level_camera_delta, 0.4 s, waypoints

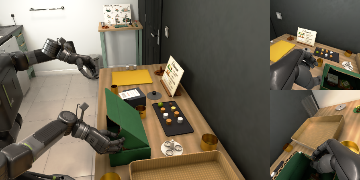R -75 584 597, 71 47 53, 50 21 -84, 0, tips 15 40 125, 21 55 125, 4 56 126, -13 53 120, -27 51 110. L -220 436 882, 49 73 -47, -71 2 -71, 30, tips 15 -24 124, 21 -69 126, 4 -70 125, -13 -70 122, -27 -72 109. Base. Camera 731, -1 51 86, 100 3 0

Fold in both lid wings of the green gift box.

R500501501501499500499t501521491i499491496m500492497r501497499l500500500 L511475504523525485500t500500500m500500500r500500500l500500500 B500500500
